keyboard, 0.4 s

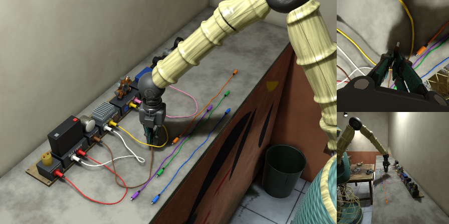R -50 986 952, 0 100 0, 98 0 -21, 10. Base. Camera 2053, 0 67 74, 100 0 0

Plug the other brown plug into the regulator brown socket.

> a32 r26 w29 i1 q31 x4
